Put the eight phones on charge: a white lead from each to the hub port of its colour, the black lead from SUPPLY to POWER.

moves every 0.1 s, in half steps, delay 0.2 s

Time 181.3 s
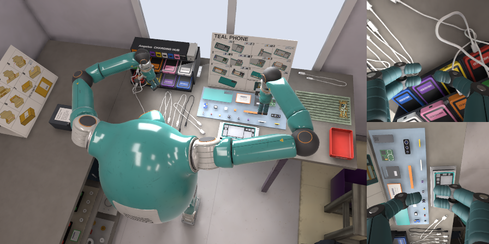C562 R566794414499600500480500402018t500482629i512517630m488517631e583731341 L430814466500600502437498578020t500519630i512482631m488482631e360763440

L490516454498572499500
L487516455499572497500
L487516455499572497500
L487518455498572499500
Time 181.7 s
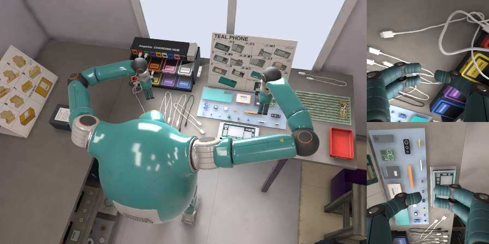C562 R566794414499600500480500402018t500482629i512517630m488517631e583731341 L428817455502600502488499599020t500519630i512482631m488482631e355764437

L487518455498574499500
L487518455498574499500
L487520452498572499500
L486522450498570499500
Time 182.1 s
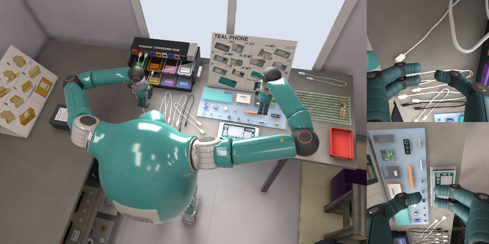C562 R566794414500600500480500402018t500482629i512517630m488517631e583731341 L425821445503600500542499591020t500519630i512482631m488482631e350764435

L486526450498570499500
L487532455498562499500
L489534463500550500500
L494532478500536500500
